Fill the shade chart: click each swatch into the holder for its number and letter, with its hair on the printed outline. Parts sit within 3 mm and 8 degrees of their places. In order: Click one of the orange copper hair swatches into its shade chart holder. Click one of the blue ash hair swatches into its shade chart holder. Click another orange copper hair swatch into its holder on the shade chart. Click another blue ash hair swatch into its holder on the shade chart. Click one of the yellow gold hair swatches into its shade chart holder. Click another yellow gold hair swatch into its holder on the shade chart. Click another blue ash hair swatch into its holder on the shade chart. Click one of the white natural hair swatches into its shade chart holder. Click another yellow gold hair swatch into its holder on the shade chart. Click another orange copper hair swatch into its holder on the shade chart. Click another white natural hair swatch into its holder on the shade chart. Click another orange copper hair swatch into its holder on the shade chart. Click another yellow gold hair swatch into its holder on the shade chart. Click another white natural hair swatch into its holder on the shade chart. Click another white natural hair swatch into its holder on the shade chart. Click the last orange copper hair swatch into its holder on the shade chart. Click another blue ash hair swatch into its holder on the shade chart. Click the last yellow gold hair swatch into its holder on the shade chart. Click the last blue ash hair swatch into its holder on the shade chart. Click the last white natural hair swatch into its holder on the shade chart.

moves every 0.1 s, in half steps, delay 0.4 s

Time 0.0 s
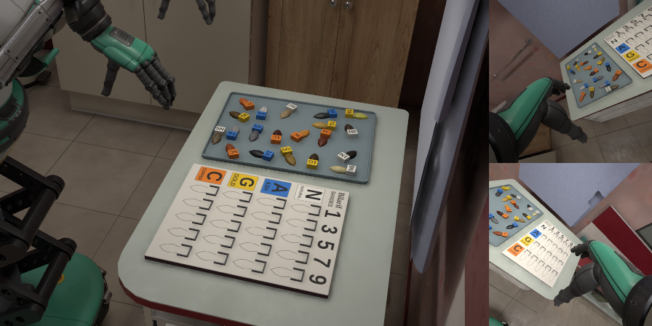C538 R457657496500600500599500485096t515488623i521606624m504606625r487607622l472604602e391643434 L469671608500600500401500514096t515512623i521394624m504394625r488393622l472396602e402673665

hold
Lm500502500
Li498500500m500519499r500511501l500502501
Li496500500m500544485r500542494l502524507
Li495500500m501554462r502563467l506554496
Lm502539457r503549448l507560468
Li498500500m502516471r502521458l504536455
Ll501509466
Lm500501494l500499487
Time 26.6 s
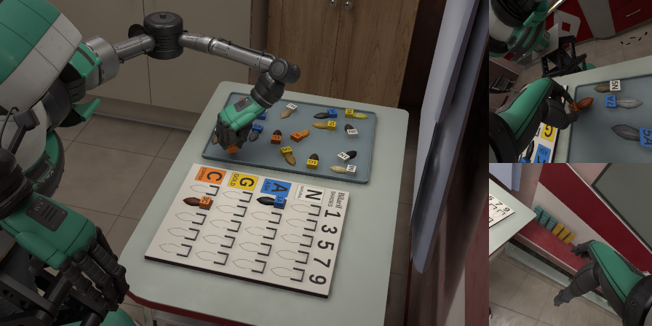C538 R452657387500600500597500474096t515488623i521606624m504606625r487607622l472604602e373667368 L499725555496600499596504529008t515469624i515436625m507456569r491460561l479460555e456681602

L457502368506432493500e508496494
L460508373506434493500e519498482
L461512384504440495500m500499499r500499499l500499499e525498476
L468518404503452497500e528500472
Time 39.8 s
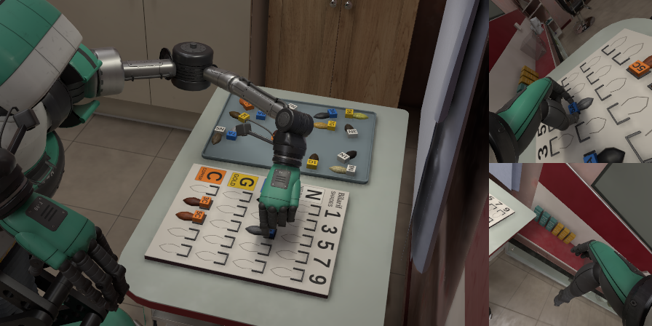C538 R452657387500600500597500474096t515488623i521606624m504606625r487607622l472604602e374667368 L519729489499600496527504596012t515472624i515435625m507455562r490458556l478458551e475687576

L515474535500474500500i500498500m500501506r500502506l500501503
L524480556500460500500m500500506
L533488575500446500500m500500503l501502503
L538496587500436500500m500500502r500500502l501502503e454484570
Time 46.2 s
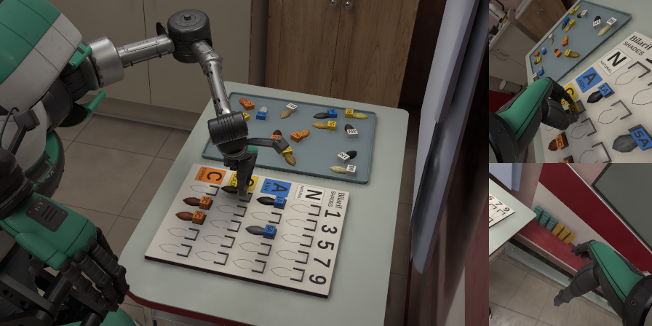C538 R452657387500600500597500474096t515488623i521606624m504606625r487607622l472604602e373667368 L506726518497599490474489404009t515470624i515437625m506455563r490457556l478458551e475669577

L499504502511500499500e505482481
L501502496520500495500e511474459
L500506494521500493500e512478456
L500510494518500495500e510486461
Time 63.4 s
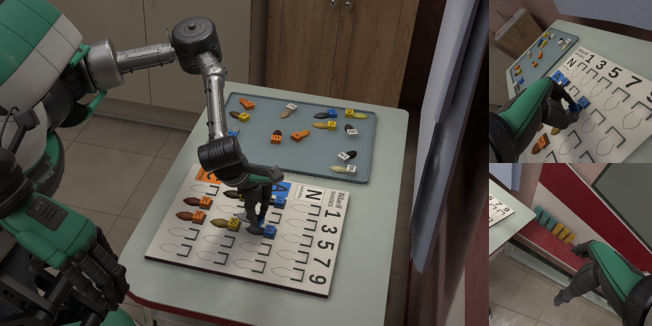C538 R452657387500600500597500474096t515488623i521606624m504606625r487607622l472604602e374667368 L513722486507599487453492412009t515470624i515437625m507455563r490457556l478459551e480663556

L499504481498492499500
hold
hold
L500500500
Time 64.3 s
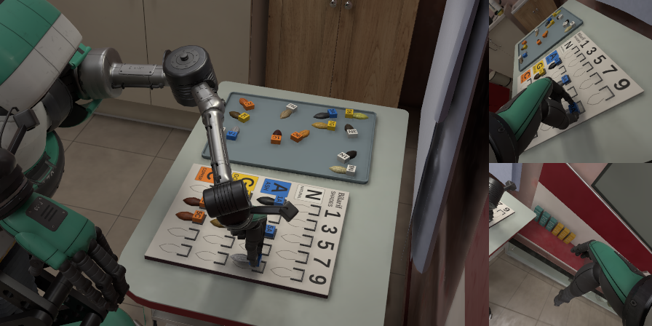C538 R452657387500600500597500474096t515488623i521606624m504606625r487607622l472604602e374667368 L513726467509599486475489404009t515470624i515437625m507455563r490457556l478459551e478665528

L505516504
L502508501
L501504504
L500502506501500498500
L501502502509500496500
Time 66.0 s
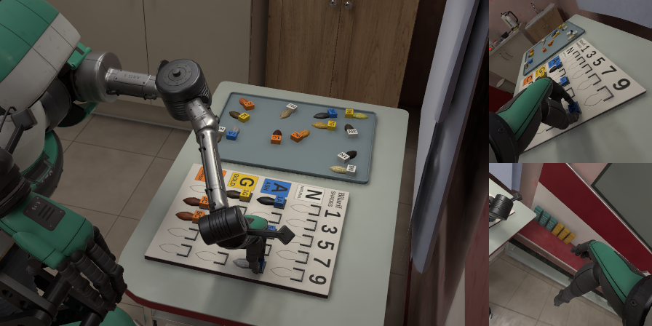C538 R452657387500600500597500474096t515488623i521606624m504606625r487607622l472604602e373667368 L514730467515599501474505403009t515470624i515438625m507455563r490457556l478459551e476669520

L500496500
hold
hold
L500498500t501488497i502512497
L500500500t501500500i500501500
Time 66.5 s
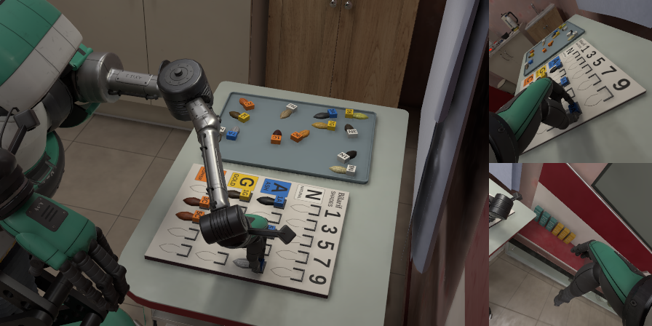C538 R452657387500600500597500474096t515488623i521606624m504606625r487607622l472604602e374667368 L514729467514599501474504403009t515471625i515438625m507455563r490457556l478459551e476668520

Lt500501500i500499500
L500498500t500501500i500499500
L500492500t500502500i500499500
L499484502t500502500i500498500
L502476507t500504499i500496499m500500502r500502504l500500502e500482508
L509472519500504500500t500502499m500501507l500501503e503474519
L523474544499512502500t500501500m499502508r500502507l501502506
L537482570501522502500m499501507r500500504l500501503
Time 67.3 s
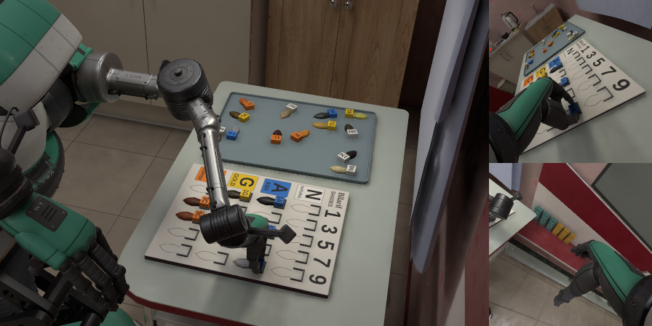C538 R452657387500600500597500474096t515488623i521606624m504606625r487607622l472604602e374667368 L514729467514599501474505403013t515473625i515435626m507455563r490457556l478459551e476668520

L552490597501528502500m500500502r500500504
L560496614501534502500m500500502l500500502e511478619
L563498621501536504500m500499502r500500502e502482623
L563498621503536505500r500500502e490484620
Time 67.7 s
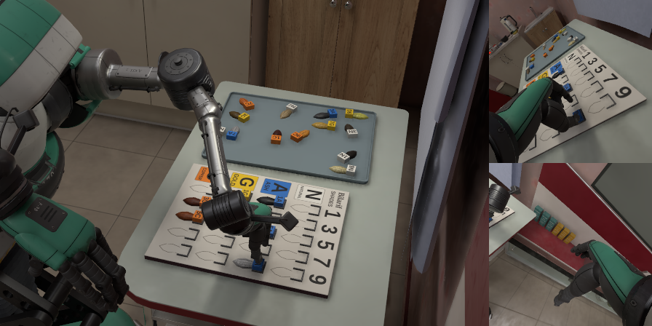C538 R452657386500600500597500474096t515488623i521606624m504606625r487607622l472604602e374667368 L516723471514599500471504405017t514476624i515431625m507457569r490459560l478460554e477663525

L563498621503534503500r500501501l500500502
L563500621504534501500r500501501
L563498619502536501500l501500501e469506606
L563500621503536503500l501501501e464508596
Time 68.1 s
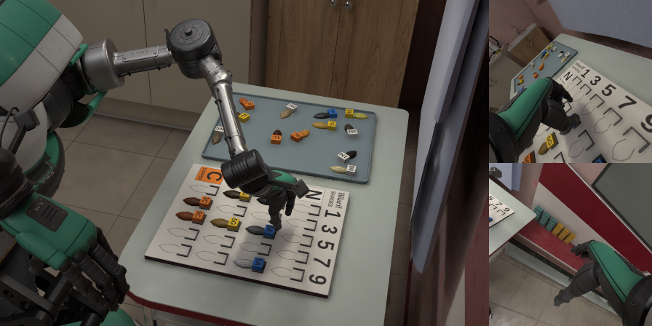C538 R452657387500600500597500474096t515488623i521606624m504606625r487607622l472604602e374667368 L528722493511599498449504414017t514476625i515430625m506457573r490459564l478460557e479659549

L563498621503536503500e462512585
L563498621504536501500e461516576
L563500621504536501500e464520563
L563500621504534501500e467522553
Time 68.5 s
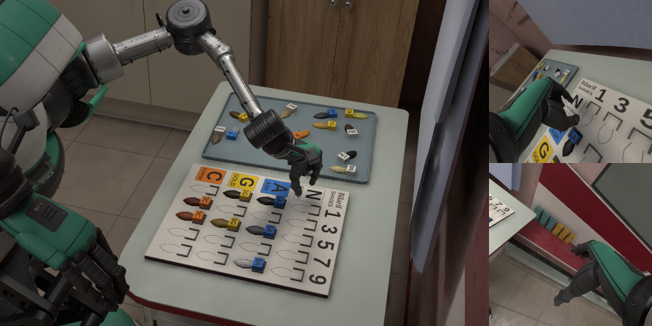C538 R452657387500600500597500474096t515488623i521606624m504606625r487607622l472604602e374667368 L541722518508600498429504430018t514476625i515430625m506456574r490460566l478460559e475659573

L563500621504534501500e472520540
L561502618504536499500e482520528
L560504614502534499500e489518516
L555510604502530499500
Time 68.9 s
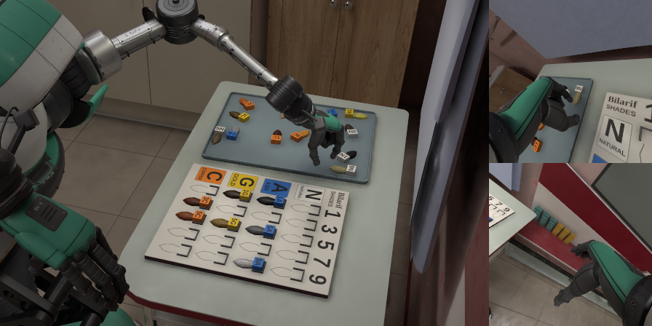C538 R452657387500600500597500474096t515488623i521606624m504606625r487607622l472604602e374667368 L554722543505600498413504451018t514476625i515430625m506456574r490460566l479461560e467662589

L543512584502524499500
L531512560502518499500
L520508532502510501500
L510502515502504501500
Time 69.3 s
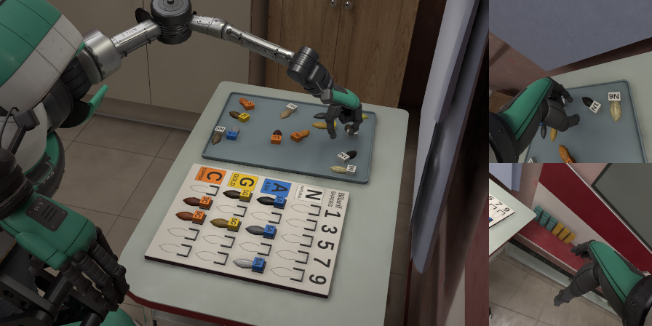C538 R452657387500600500597500474096t515488623i521606624m504606625r487607622l472604602e373667368 L568723571504600499403504478018t514476625i515430625m506456574r490460566l479461560e463668595

L503500503500502500500
hold
hold
L500500500
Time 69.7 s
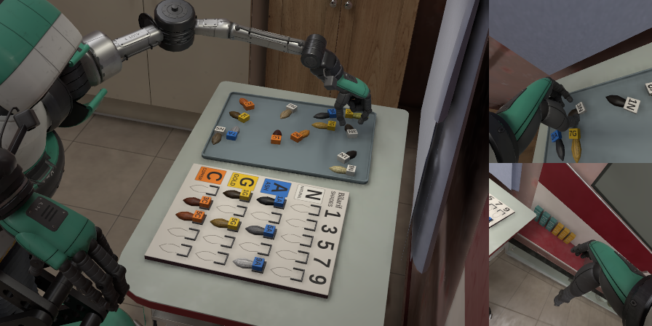C538 R452657387500600500597500474096t515488623i521606624m504606625r487607622l472604602e373667368 L574725582504600500401504489018t514476625i515430625m506456574r490460566l479461560e465670593

hold
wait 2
L500510492
L502522484498498499500
L502528486
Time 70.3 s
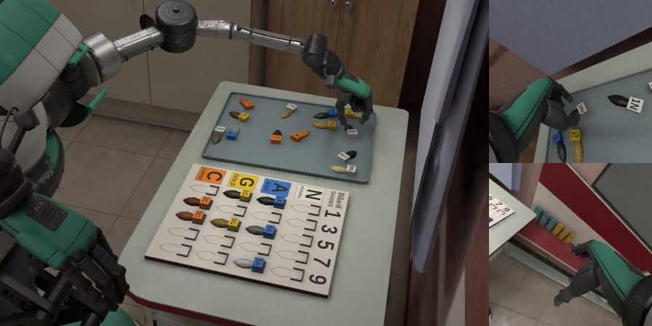C538 R452657387500600500597500474096t515488623i521606624m504606625r487607622l472604602e373667368 L575725583504600500401504489018t514476625i515430625m506456574r490460566l479461560e465671593

L500524494498500499500t501496500i500502500
L499514498t501494500i500504500
L498508499
Lt500495500i500504500
Lt500498500i500502500
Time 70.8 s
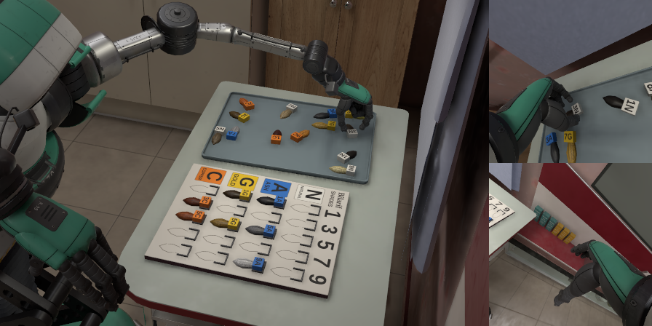C538 R452657387500600500597500474096t515488623i521606624m504606625r487607622l472604602e373667368 L575729580504600500401504489018t514476625i515430625m506456574r490460566l479461560e466672592

Lt500493498i501507498m500500499r500500499l500500499
L499498502t501484495i502515495m500500497r500500497l500500497
L499490502t502478492i503521493l501500497
L500478500m500500497r500500497
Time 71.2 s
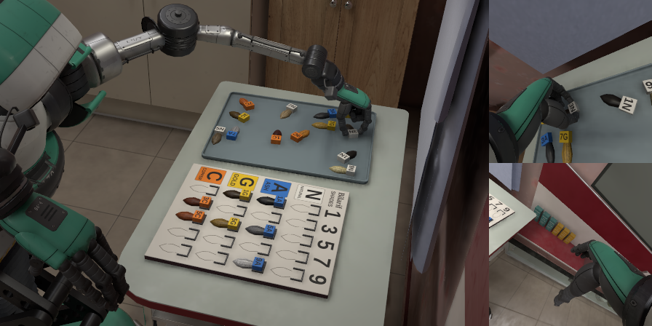C538 R452657387500600500597500474096t515488623i521606624m504606625r487607622l472604602e373667368 L575731580504600499401504489011t515470625i515433625m506456574r490460566l479461560e466673592

L498464491500496500500t502479492i503521493m500500497r500500497l501499497
L493458479499492502500m500500497r500500497e496476499
L482462454499482502500i504522492m500500497r500500497l500500498e499468498
L471472424501470504500m500500497r500500497l500500498
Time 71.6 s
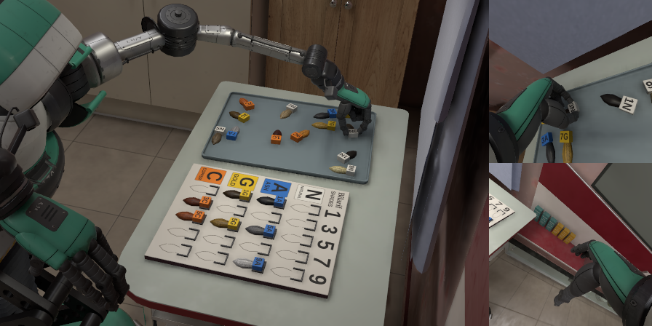C538 R452657387500600500597500474096t515488623i521606624m504606625r487607622l472604602e373667368 L575731580504600499401504489008t515468624i515435625m506456571r490460564l479461557e466672592

L460484396500458506500
L453492377498452506500m500500497r500499498l500499498
L450498370498448508500e533470439
L448500370496448507500e539474426
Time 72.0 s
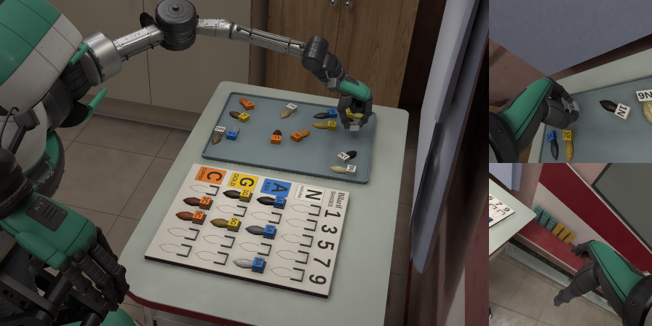C538 R452657387500600500597500474096t515488623i521606624m504606625r487607622l472604602e374667368 L573723575504600499402503482008t515468624i515435625m507456568r491460560l479460555e465668592

L448500370496448507500m500499499r499499499l500499499e540480413
L446502369496448507500e539486403
L447502367496446507500
L446506369496446507500r500498499l500499499
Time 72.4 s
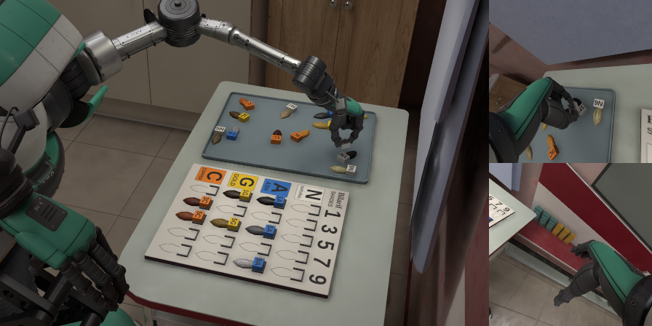C538 R452657387500600500597500474096t515488623i521606624m504606625r487607622l472604602e374667368 L562721549499600498415499447008t515468624i516435625m507456564r491459557l479460552e471661581

L449510376494450507500
L454514388495456505500e513514400
L462518411495464503500e506514417
L472516434497474503500e501514436
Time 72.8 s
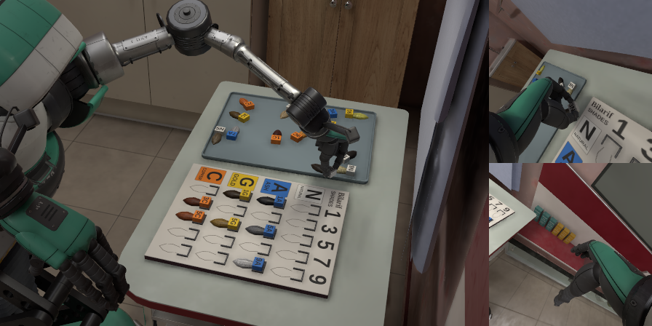C538 R452657387500600500597500474096t515488623i521606624m504606625r487607622l472604602e374667368 L553721525498600495438495422008t515468624i516435625m507455563r490459557l478459551e477659566

L483510462498484501500
L491506481498492501500
hold
hold
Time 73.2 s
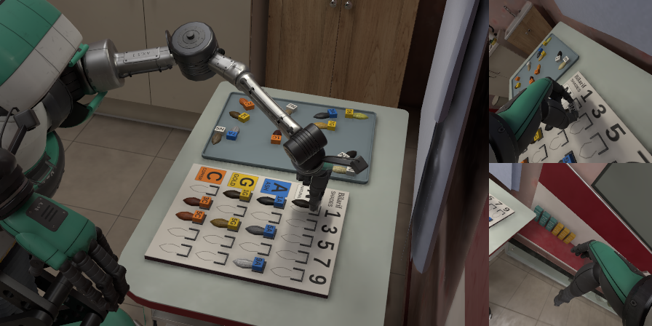C538 R452657387500600500597500474096t515488623i521606624m504606625r487607622l472604602e374667368 L543724502497600491466490406008t515468624i516435625m507455563r490457556l478458551e480662545

hold
hold
hold
L500508500
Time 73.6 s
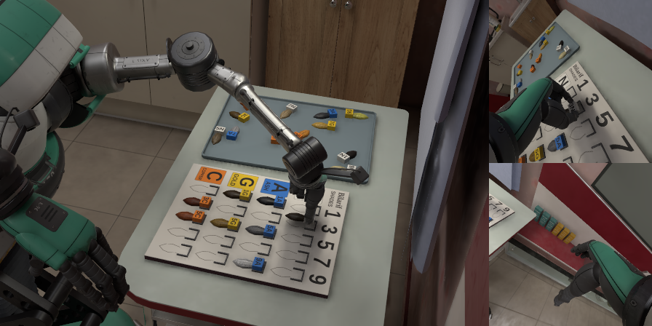C538 R452657387500600500597500474096t515488623i521606624m504606625r487607622l472604602e374667368 L541726496497599489474489404008t515468624i516435625m507455563r490457556l478458551e480664540

L500514500502498501500
L500514500
L500510500
L501504504t503480493
L500500506502500499500
L501500502509500496500
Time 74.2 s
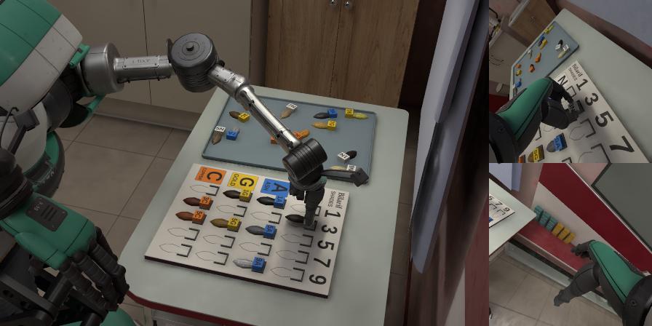C538 R452657387500600500597500474096t515488623i521606624m504606625r487607622l472604602e374667368 L541727496496599489474489404008t515468624i516435625m507455563r490457556l478458551e480665540

L501504496518500495500
L500506494521500493500
L500510494518500495500
L499516496511500499500
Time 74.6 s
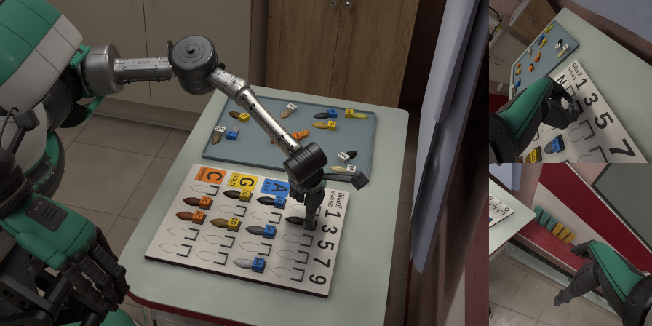C538 R452657387500600500597500474096t515488623i521606624m504606625r487607622l472604602e374667368 L541729497497599490474490404008t515469624i516436625m507455563r490457556l478458551e481665539

L499520498
L500522500
hold
L500512500t502478492i503520493
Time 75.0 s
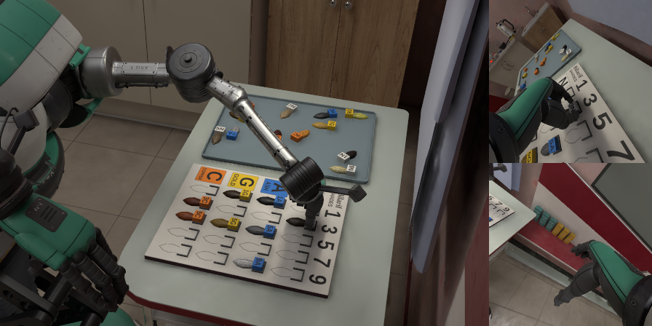C538 R452657387500600500597500474096t515488623i521606624m504606625r487607622l472604602e374667368 L542729496501600503474503403008t516469624i516436625m507455563r490457556l478458551e480667533

L500500500
L500496500
L500494500500500500500
L498494499
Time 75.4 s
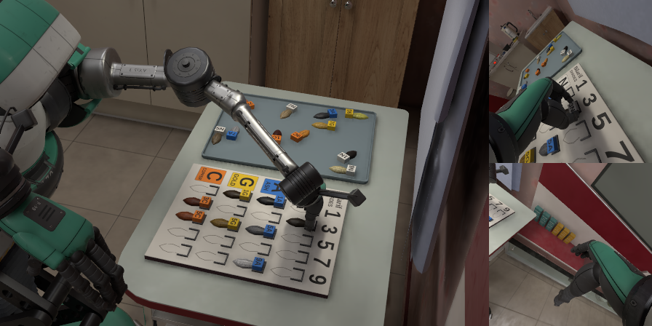C538 R452657387500600500597500474096t515488623i521606624m504606625r487607622l472604602e374667368 L542730496501600505475505403008t516469624i516436625m507455563r490457556l478458551e480668531

hold
hold
L500498500t501489497i501511497
L500500500t500501500i500501500
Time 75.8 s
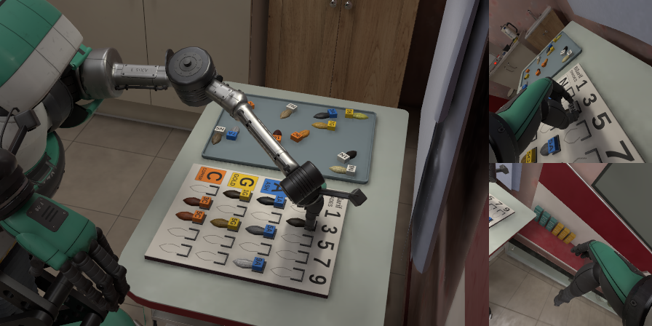C538 R452657387500600500597500474096t515488623i521606624m504606625r487607622l472604602e374667368 L542729496501600505474505403008t516469624i516435625m507455563r490457556l478458551e480667531

Li500499500
L498496499t500501500i500499500
L498492499t500501500i500498500
L499484502t500502500
L498478508
L493472517500502500500t500503500m500501504r500501504l500502503
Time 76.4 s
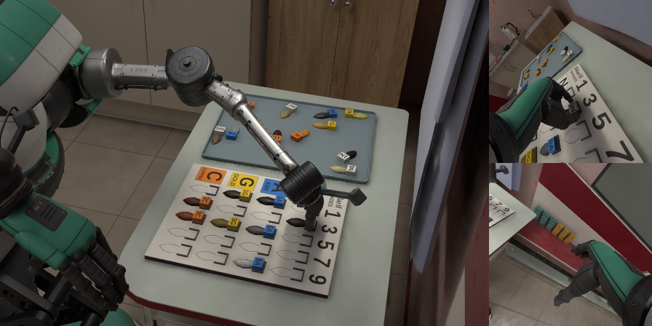C538 R452657387500600500597500474096t515488623i521606624m504606625r487607622l472604602e374667368 L542729496501600505474505403011t516471624i516433625m507455563r490457556l478458551e480668531

L485474541500506500500t500503500m500501507e501464558
L475480570500510500500m500501507r500503504l501502506e498454591
L466488596500512500500m500500506r500501505l500500504
L461496612500514500500m500501503r500501505l500500502
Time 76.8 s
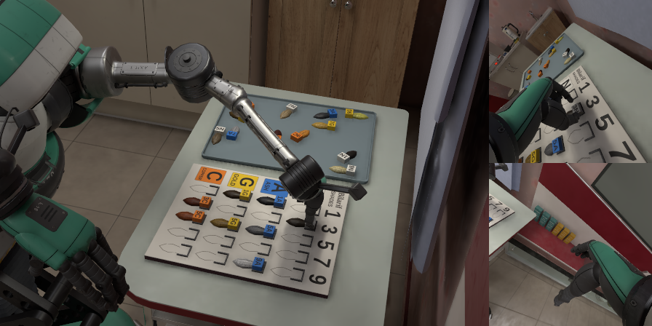C538 R452657387500600500597500474096t515488623i521606624m504606625r487607622l472604602e374667368 L541726497501600505474505404014t516472624i516432625m507455563r490457556l478458551e480666532

L458498617499514502500i499500500m500500502r500500504l500500502
L457498619499516502500m500500502
L457498619499516502500e447492627
L455500618502516501500r500500501l501500501e436498620
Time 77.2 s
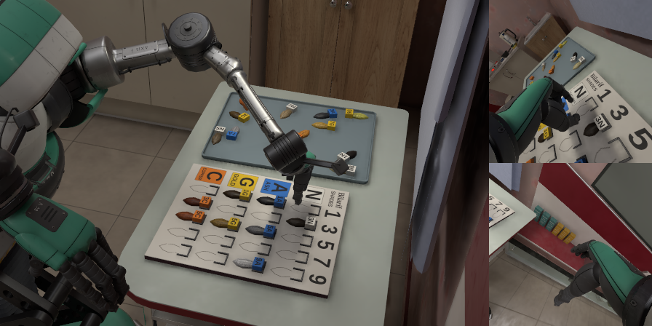C538 R452657387500600500597500474096t515488623i521606624m504606625r487607622l472604602e374667368 L535722512502600505467505406016t515475624i516432625m507457572r490460563l478460557e479658550

L455498618502514501500
L455500618501514502500
L457498619499514502500l500501501e405566613
L457500619500516500500e393588606
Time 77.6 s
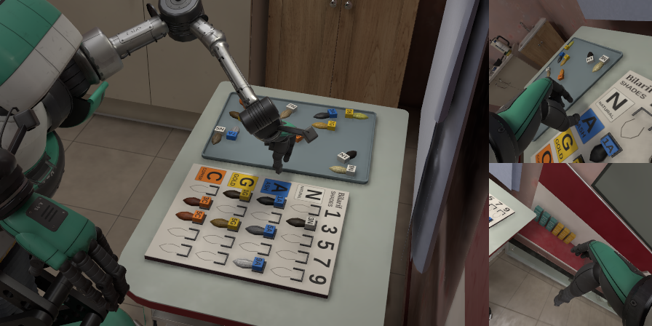C538 R452657387500600500597500474096t515488623i521606624m504606625r487607622l472604602e374667368 L527722537502600504456504410016t515475624i515431625m507457574r490460565l478460558e471655578

L457500621502514501500e379596585
L455502620502514501500e377594564
L456506615502514501500e376588545
L461510605502512501500e385570527
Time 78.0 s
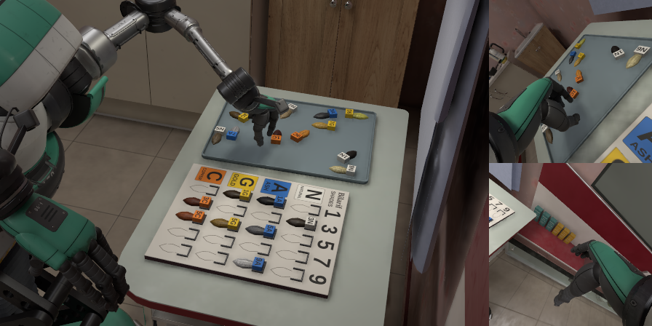C538 R452657387500600500597500474096t515488623i521606624m504606625r487607622l472604602e374667368 L517722562502600503446504416016t515475624i515431625m507457574r490460566l479461559e453663603

L469514585502510501500e410552511
L477512562502508501500
L488508536
L493504517
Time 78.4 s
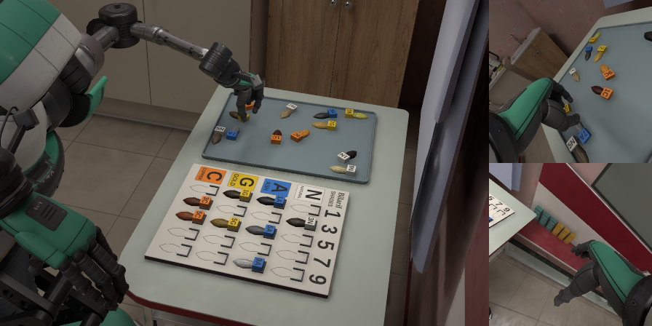C538 R452657387500600500597500474096t515488623i521606624m504606625r487607622l472604602e373667368 L508723586503600503437504422016t515475624i515431625m507457574r490460566l479461560e427683617

L498500506500500500500
hold
L500500500
hold
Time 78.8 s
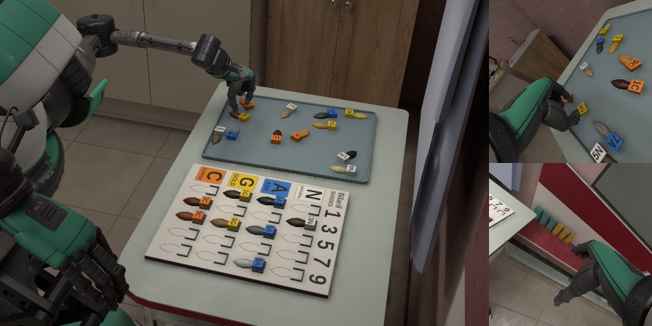C538 R452657387500600500597500474096t515488623i521606624m504606625r487607622l472604602e374667368 L504725597503600504434505425016t515475624i515431625m507457574r490460566l479461560e413691619

hold
L506512491499500498500
L512524485497500497500
L511530489
L506526493t499498500i500503500
L502518499t499496500i500505500
